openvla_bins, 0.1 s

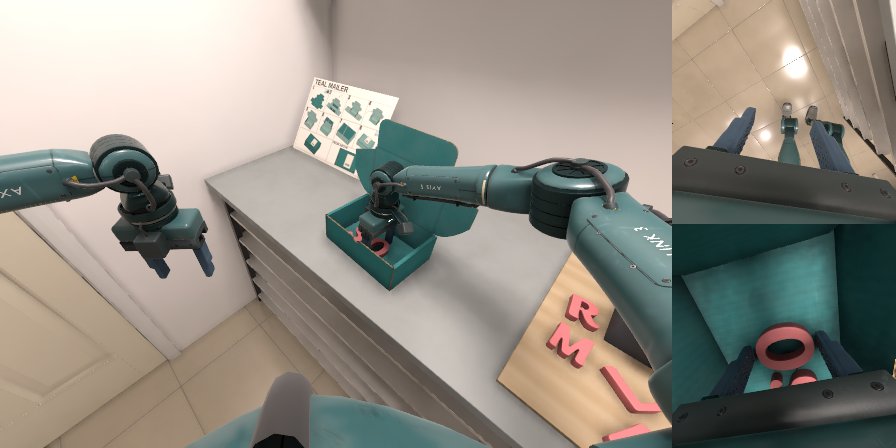R 111 59 692, 0 75 66, -78 42 -47, 77. L -270 82 467, 0 76 65, 100 -3 4, 70. Base. Head -9 41. Camera 1360, 0 -75 -66

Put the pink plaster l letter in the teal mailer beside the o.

128 116 117 128 128 128 179 128 128 128 128 128 128 161 128 128 128 128 128
